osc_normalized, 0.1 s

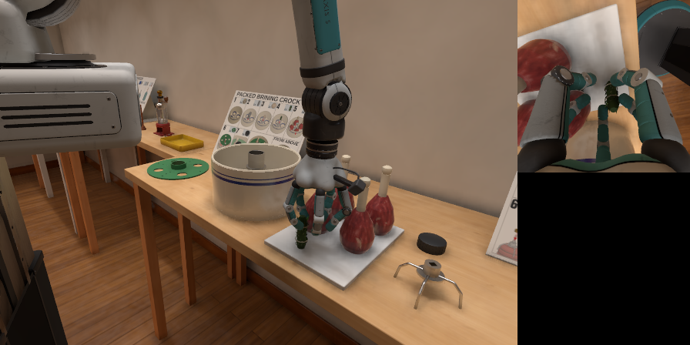R 484 26 944, 0 0 -100, -71 71 0, 48, tips 0 -31 146, 28 -9 146, 20 26 146, -20 26 146, -29 -9 145. Base. Camera 170 -446 1269, 34 87 -36, 93 -36 2

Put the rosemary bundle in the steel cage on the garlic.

[0.000, 0.000, 0.000, 0.000, 0.000, 0.000, 0.49, 0.000, -0.057, 0.020, 0.089, -0.032, 0.037, 0.048, 0.071, 0.029, -0.047, 0.068, 0.034, -0.078, -0.026, 0.032, 0.000, 0.000, 0.000]
